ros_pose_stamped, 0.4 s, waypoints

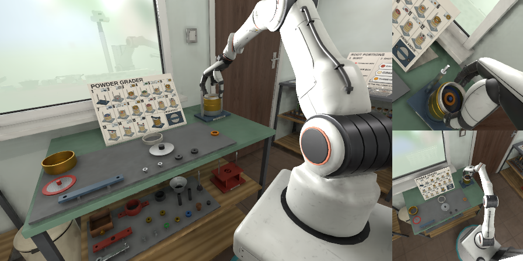R 695 -398 140, 0 -1 -100, 100 1 0, 88, tips 22 12 177, 34 121 178, 9 122 178, -14 61 79, -31 60 72. Base. Camera 56 403 392, 63 -64 -43, -73 -68 -6
pose: {position: {x: 0.6953, y: -0.3977, z: 0.1399}, orientation: {x: 0.702, y: 0.712, z: -0.002, w: 0.005}}
gripper: {position: 0.0880}
thumb: {thumb_x: 0.0216, thumb_y: 0.0121, thumb_z: 0.1766}
index: {index_x: 0.0340, index_y: 0.1213, index_z: 0.1783}
middle: {middle_x: 0.0090, middle_y: 0.1216, middle_z: 0.1781}
ring: {ring_x: -0.0142, ring_y: 0.0614, ring_z: 0.0790}
little: {little_x: -0.0314, little_y: 0.0597, little_z: 0.0724}
base: {forward: 0.0000, left: 0.0000, turn_left: 0.000}

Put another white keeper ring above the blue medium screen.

gripper: {position: 0.0980}
thumb: {thumb_x: 0.0216, thumb_y: 0.0066, thumb_z: 0.1767}
index: {index_x: 0.0340, index_y: 0.1256, index_z: 0.1783}
middle: {middle_x: 0.0090, middle_y: 0.1260, middle_z: 0.1780}
ring: {ring_x: -0.0142, ring_y: 0.0604, ring_z: 0.0810}
little: {little_x: -0.0314, little_y: 0.0592, little_z: 0.0754}
base: {forward: 0.0001, left: 0.0002, turn_left: 0.000}
